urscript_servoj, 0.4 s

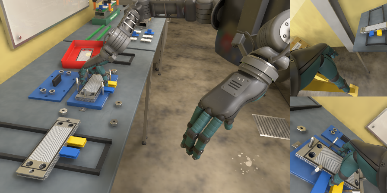R joints 72 68 -85 116 41 -85 93, 522 -361 43, -2 -3 -100, 76 -65 1, 86, tips 14 -5 124, 24 96 125, 6 96 125, -10 40 66. L joints 59 57 -40 126 57 -98 52, 496 235 229, 0 0 -100, -100 0 0, 96, tips 15 12 123, 21 -106 124, 4 -106 125, -12 -107 122. Torso joints 262. Base. Camera 792 433 533, -46 -69 -56, -85 53 5
servoj([1.2550, 1.1899, -1.4892, 2.0259, 0.7136, -1.4759, 1.6205]) # right
rq_move(26) # right
set_thumb([0.014, -0.005, 0.124]) # right
set_index([0.024, 0.096, 0.125]) # right
set_middle([0.006, 0.096, 0.125]) # right
set_ring([-0.010, 0.040, 0.066]) # right
servoj([1.0338, 0.9871, -0.6954, 2.1983, 1.0033, -1.7052, 0.8995]) # left
rq_move(0) # left
set_thumb([0.015, 0.012, 0.123]) # left
set_index([0.021, -0.106, 0.124]) # left
set_middle([0.004, -0.106, 0.125]) # left
set_ring([-0.012, -0.107, 0.122]) # left
set_torso([0.262])
set_base([0.000, 0.000, 0.0000])

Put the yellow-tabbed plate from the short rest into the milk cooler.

servoj([1.2738, 1.1971, -1.4698, 2.0380, 0.7380, -1.4998, 1.6026]) # right
rq_move(32) # right
set_thumb([0.015, -0.003, 0.124]) # right
set_index([0.024, 0.097, 0.125]) # right
